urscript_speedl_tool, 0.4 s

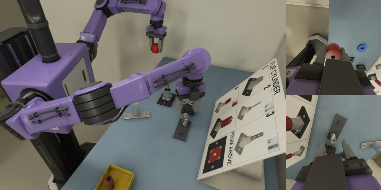R 160 482 510, 0 100 0, -99 0 -16, 55. L 61 413 918, 0 100 0, 86 0 -51, 44. Base. Camera 574, -2 62 78, 100 3 0

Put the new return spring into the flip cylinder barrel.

speedl(in_tool([0.001, 0.001, 0.075, 0.00, 0.00, 0.00]), a=5) # right
rq_move(167) # right
speedl(in_tool([0.000, 0.000, 0.000, 0.00, 0.00, 0.00]), a=5) # left
rq_move(164) # left
set_base([0.000, 0.000, 0.000])
